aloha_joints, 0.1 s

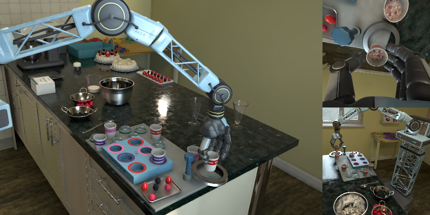R joints 36 67 -5 62 6 49 -37, 740 -544 120, 3 -2 -100, 99 -9 3, 53, tips 0 -37 176, 30 34 178, 0 39 178, -30 34 178. Torso joints 763. Camera -228 -998 782, 73 55 -41, 61 -79 5
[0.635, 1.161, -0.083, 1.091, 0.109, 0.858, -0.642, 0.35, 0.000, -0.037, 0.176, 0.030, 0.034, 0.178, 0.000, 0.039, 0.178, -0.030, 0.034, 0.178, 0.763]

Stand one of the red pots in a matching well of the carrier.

[0.629, 1.063, -0.085, 1.162, 0.104, 0.887, -0.638, 0.25, 0.000, -0.033, 0.175, 0.030, 0.033, 0.177, 0.000, 0.032, 0.177, -0.030, 0.033, 0.177, 0.763]
